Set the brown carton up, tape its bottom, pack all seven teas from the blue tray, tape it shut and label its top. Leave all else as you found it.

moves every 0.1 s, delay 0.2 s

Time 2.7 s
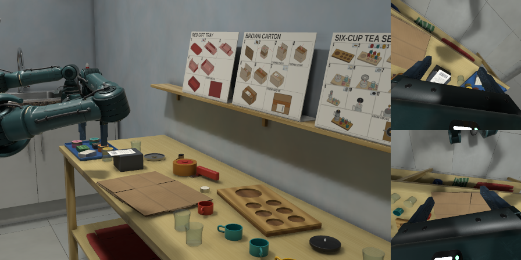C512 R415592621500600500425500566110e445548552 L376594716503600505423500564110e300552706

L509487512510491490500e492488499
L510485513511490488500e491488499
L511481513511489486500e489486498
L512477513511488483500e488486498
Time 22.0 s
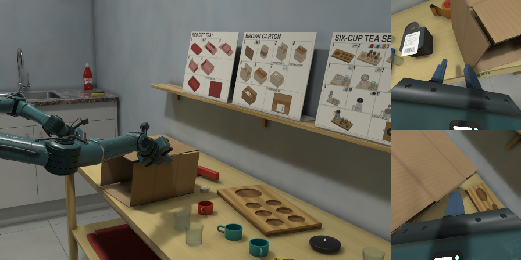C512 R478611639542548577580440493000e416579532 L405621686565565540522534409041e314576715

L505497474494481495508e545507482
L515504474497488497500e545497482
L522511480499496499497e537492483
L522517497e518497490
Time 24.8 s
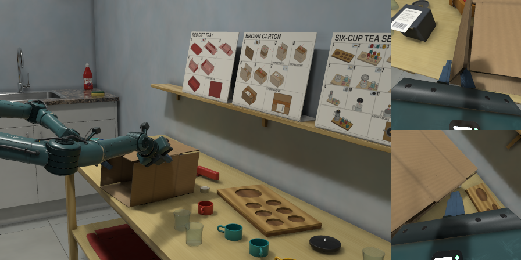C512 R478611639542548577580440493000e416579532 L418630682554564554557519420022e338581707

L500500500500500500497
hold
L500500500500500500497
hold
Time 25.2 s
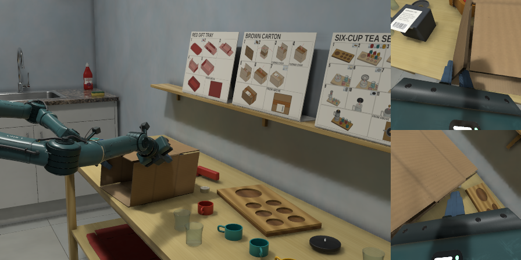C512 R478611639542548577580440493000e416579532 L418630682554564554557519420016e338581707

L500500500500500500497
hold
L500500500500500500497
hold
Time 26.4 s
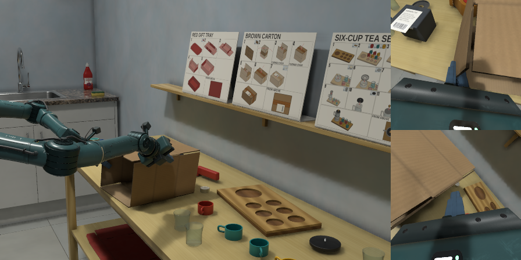C512 R480610635542548577580440493000e416579529 L418630682554564554557519420003e338581706

R475517467488497495519
R471519466487497495500
R473517469488497495500
R483512481492498497500
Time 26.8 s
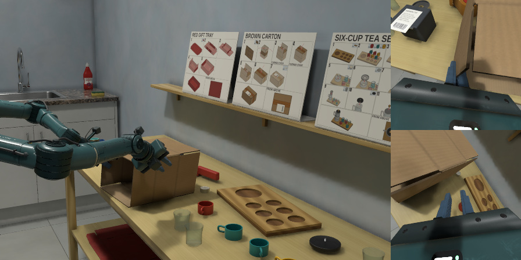C512 R475614621543555572577436504027e415577516 L418630682554564554557519420003e338581706

R494505494
hold
hold
R495501500505508507503
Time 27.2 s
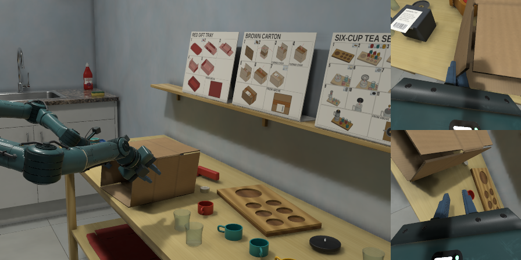C512 R467619612544561566573433513030e413577507 L418630682554564554557519420003e338581706

R489501500510517513504
R486502501512520516500
R487502501513520516503e496513497
R487502500513520516500e496513498
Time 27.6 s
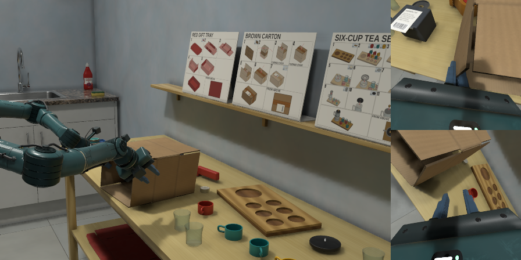C512 R464619612547561565582442495034e411581506 L418630682554564554557519420003e338581706

R487502500513520516500e496514499
R487503501513520516500
R487503501512520516504
R486502501512520516500
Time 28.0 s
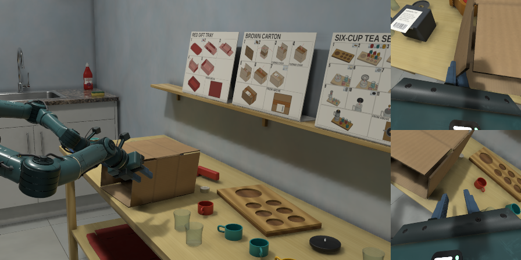C512 R459620612550560562587464466037e410585506 L418630682554564554557519420003e338581706

R486502501512519515503
R487502502511517513500
R488502503509515512508
R484501508510515513500
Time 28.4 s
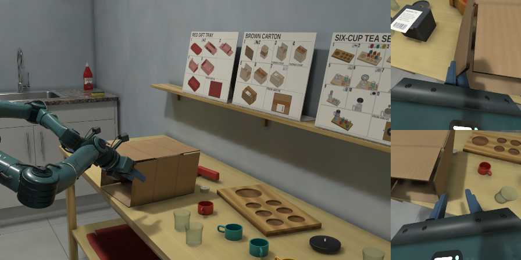C512 R453621612553562558577492437044e408592507 L418630682554564554557519420003e338581706

R480500514510516513505
R483502522506511508500
R492505527502504503497
R505513525
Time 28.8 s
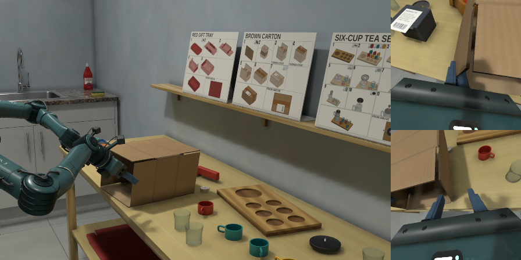C512 R445621617554564554558518420057e407599515 L418630682554564554557519420003e338581707

R515519519500500500497e501503518
R519522516
R519520515500500499497
R512514510
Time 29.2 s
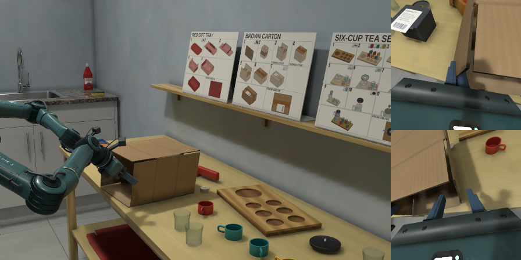C512 R447626626554565553556519420051e408601522 L418630682554564554557519420003e338581706

R504504503500499500497
hold
R500499500501500500497
hold
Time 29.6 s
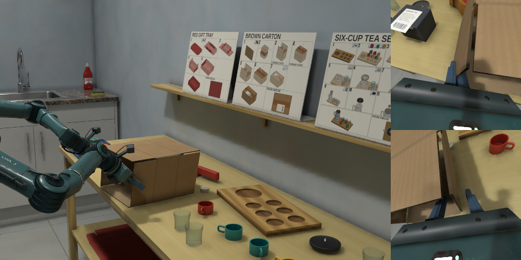C512 R452632630554565553557519420045e408602527 L418630682554564554557519420003e338581706

R500500500500500500497
hold
R500500500500500500497
hold
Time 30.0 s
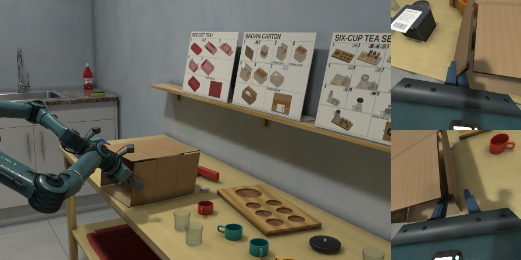C512 R452631630554564554557519420039e408602526 L418630682554564554557519420003e338581706

R501501500500500500497
hold
R500500500500500500497
hold
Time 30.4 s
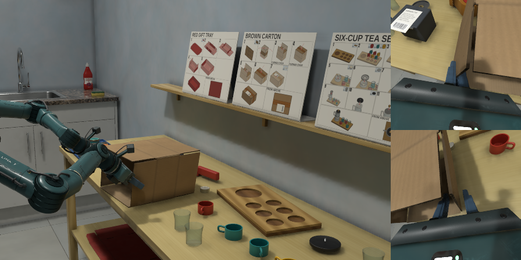C512 R452631630554564554557519420033e408602526 L418630682554564554557519420003e338581706

R500500500500500500497
hold
R500500500500500500497
hold
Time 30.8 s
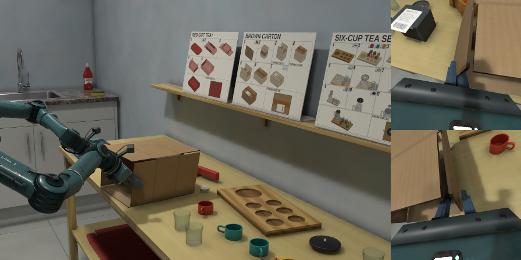C512 R452631630554564554557519420027e408602526 L418630682554564554557519420003e338581706

R500500500500500500497
hold
R500500500500500500497
hold
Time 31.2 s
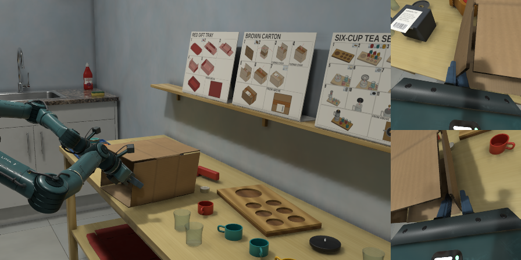C512 R452631630554564554557519420021e408602526 L418630682554564554557519420003e338581706

R500500500500500500497
hold
R500501500500500500497
hold
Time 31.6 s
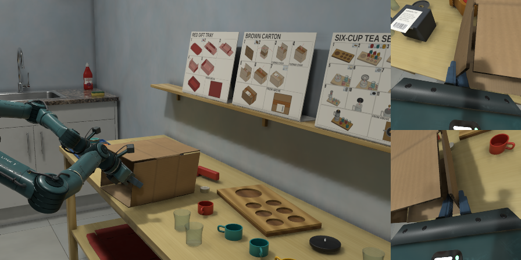C512 R452631630554564554557519420015e408602526 L418630682554564554557519420003e338581706

R501500500500500500497
hold
R500500501500500500497
hold
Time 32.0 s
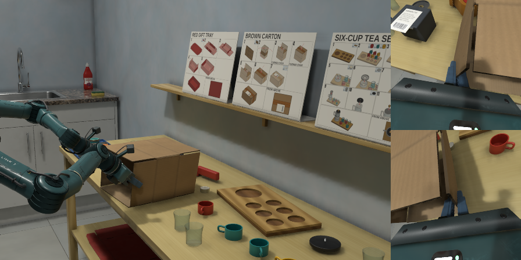C512 R452632630554564554557519420008e408602526 L418630682554564554557519420003e338581706

hold
hold
hold
R500500500499500500496
hold
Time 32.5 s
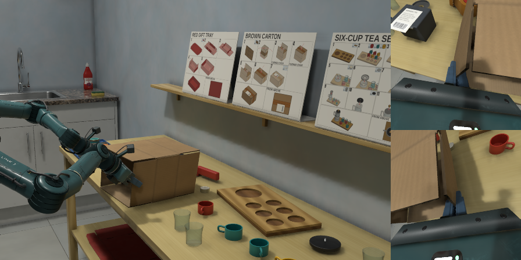C512 R452631630554564554557520420004e408602526 L418630682554564554557519420003e338581707

L500501500500501500500
R500500500499500500509
hold
R501498500499500499500 L501498500499501500500
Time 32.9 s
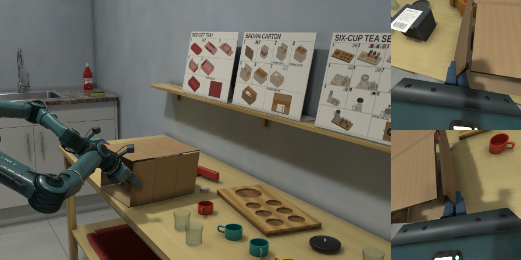C512 R452631630554564554556520420003e408602526 L418630682554564554557519420003e338581707

R502483501495501493500 L506485502492502499500
R504466502492503487500 L511469504486502497500
R504458504493505485509 L512461506485502499500
R506459504497504486500 L513461506487503504500
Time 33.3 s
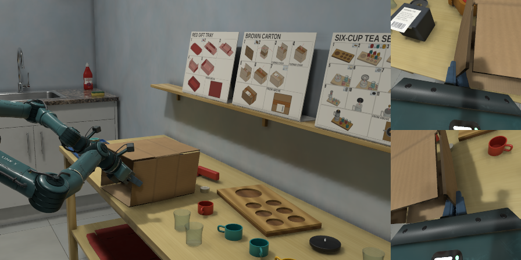C512 R453629630557564551556515419004e408601527 L418628682555567550556515418003e336580708

R508460505502504488500e507484508 L515462507489503508500
R509461506505503489500e511473504 L515463508491503511500
R510461507506503489500e514461502 L515464508491504513500
R511461507506503489500e513453503 L516465508492504513500e520477490
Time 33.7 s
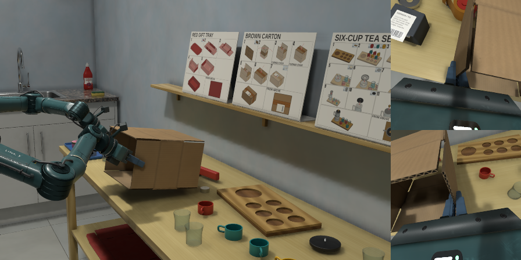C512 R456611631572554544552500414004e411595533 L424612685553578534553501415003e334572710

R512462507506503489500e511446505 L517465509492503514500
R512462508506503489500e507444507 L517465509492503514500
R513463507506503489500e502446510 L517466509492503514500
R512464507506502490500e498450511 L516467509493503513500
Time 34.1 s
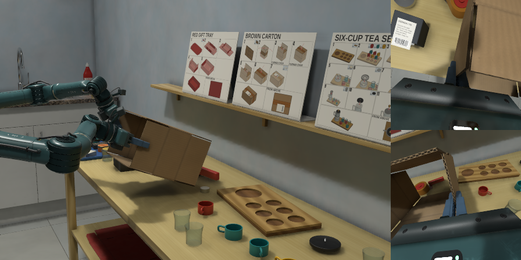C512 R460595634582537544547500412004e417575535 L431596689537591521548501412003e342562706

R507478504503501493500e498471507 L509479505496502508500
Re499490503 L503493502
R499500501
hold
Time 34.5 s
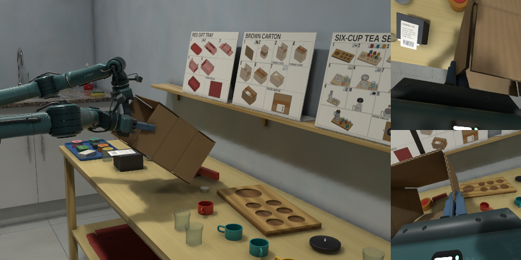C512 R465582637588523543544500410004e417556539 L437584692520598510544500410003e355553696

L501500500
hold
R500501500498500506492
R500503500493500516500
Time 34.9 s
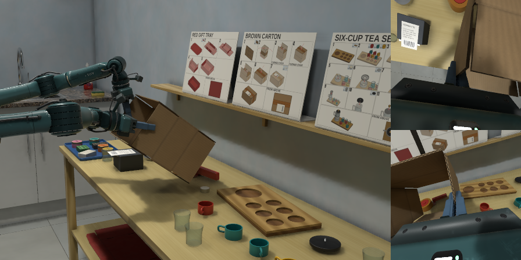C512 R465582637588522543544500410004e417555539 L437584693520597510544500410003e354553696

R499504500489500524500
R498503500488500526500
R497503499488500526500
R497504499489500526500
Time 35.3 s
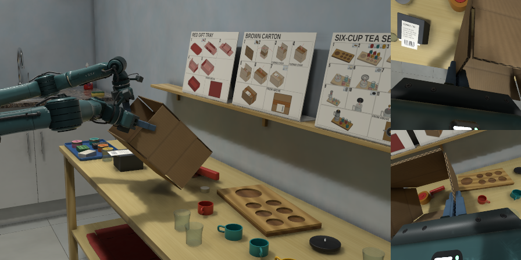C512 R465583637581543539543499410003e416551540 L437584692519598510544501410003e355553695

R496503499489500526500
R495503499489500527500
R495502499489500525500
R496501499491500521500 L501500500500499499507
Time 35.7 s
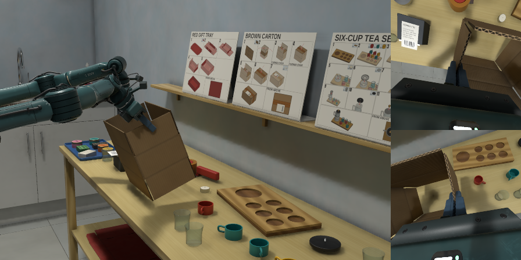C512 R464584637559576528544499410003e414547548 L437584692519598510544501410003e355553695

R496500499492500518500
R496500499494500514500
hold
hold
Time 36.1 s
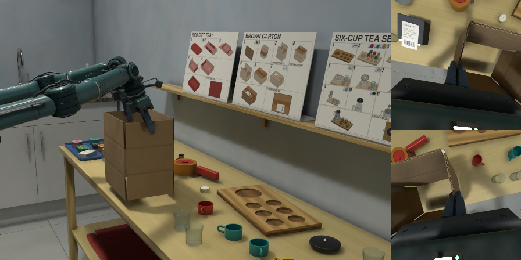C512 R463585636531594515544499410003e409547564 L437584693519598510544501410004e355553695

R500500500
hold
hold
hold
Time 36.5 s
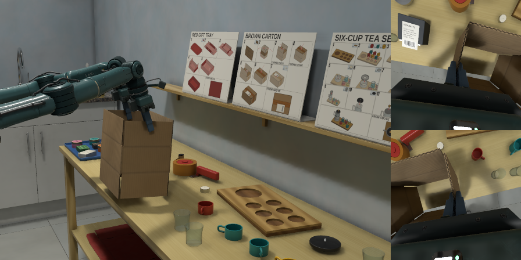C512 R462585636526596512544499410003e406547568 L437584693519598510544501410003e355553695

R496504499502489499500 L496503497501488498492
R492507497503477498500 L491506495503477496500
R491508496503472498500 L489508493503472495500
R490508497503471498500 L489508494503471495500
R490508499503471499500 L492507496503470496500
